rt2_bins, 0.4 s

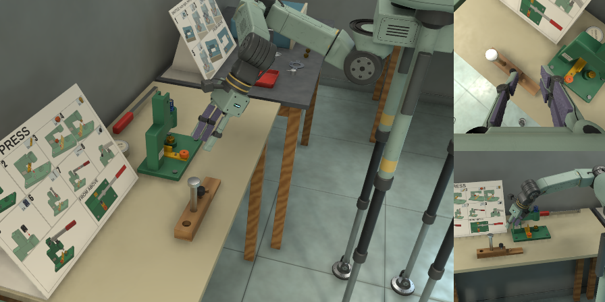R 582 419 170, 39 31 -87, 63 -78 1, 42. Base. Camera 299 1324 788, 20 -80 -57, -96 -27 4

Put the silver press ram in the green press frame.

0 123 195 118 128 129 143 166 128 128 128
